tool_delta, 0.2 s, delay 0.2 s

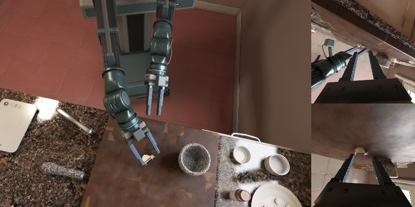R 23 728 124, 46 67 -59, 79 -1 61, 57. L 35 687 279, -7 49 -87, 89 42 17, 34. Camera 796, 6 91 42, 100 -6 0

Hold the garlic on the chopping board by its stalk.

R508498514500510500500 L500500500
